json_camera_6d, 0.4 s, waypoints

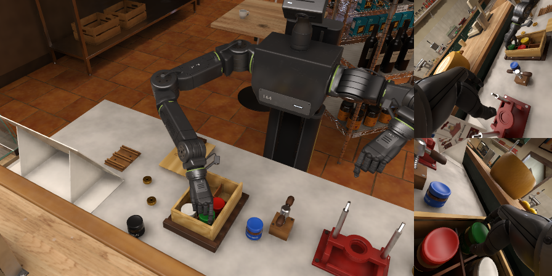R 0 234 1049, 5 88 48, 27 45 -85, 31, tips 13 9 105, 12 68 105, 6 38 53, -9 36 47, -18 35 43. L 404 79 867, -1 77 64, 88 -30 38, 35, tips 12 -7 105, 12 -72 106, 5 -37 62, -8 -34 55, -18 -33 50. Base. Camera 1712, 1 -77 -64
{"right": {"position": [0.000, 0.234, 1.049], "rotation": [0.962, -0.171, 0.211, 0.267, 0.453, -0.851], "gripper": 0.031, "thumb": [0.013, 0.009, 0.105], "index": [0.012, 0.068, 0.105], "middle": [0.006, 0.038, 0.053], "ring": [-0.009, 0.036, 0.047], "little": [-0.018, 0.035, 0.043]}, "left": {"position": [0.404, 0.079, 0.867], "rotation": [-0.480, -0.564, 0.672, 0.877, -0.299, 0.376], "gripper": 0.035, "thumb": [0.012, -0.007, 0.105], "index": [0.012, -0.072, 0.106], "middle": [0.005, -0.037, 0.062], "ring": [-0.008, -0.034, 0.055], "little": [-0.018, -0.033, 0.050]}, "base": [0.000, 0.000, 0.000]}

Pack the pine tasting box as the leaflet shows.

{"right": {"position": [0.001, 0.248, 1.061], "rotation": [0.963, -0.169, 0.211, 0.266, 0.450, -0.852], "gripper": 0.017, "thumb": [0.014, 0.021, 0.103], "index": [0.013, 0.055, 0.104], "middle": [0.006, 0.037, 0.053], "ring": [-0.009, 0.036, 0.047], "little": [-0.018, 0.035, 0.043]}, "left": {"position": [0.404, 0.079, 0.867], "rotation": [-0.480, -0.565, 0.672, 0.877, -0.298, 0.376], "gripper": 0.035, "thumb": [0.012, -0.006, 0.105], "index": [0.012, -0.072, 0.106], "middle": [0.005, -0.037, 0.062], "ring": [-0.008, -0.034, 0.055], "little": [-0.018, -0.033, 0.049]}, "base": [0.000, 0.000, 0.000]}
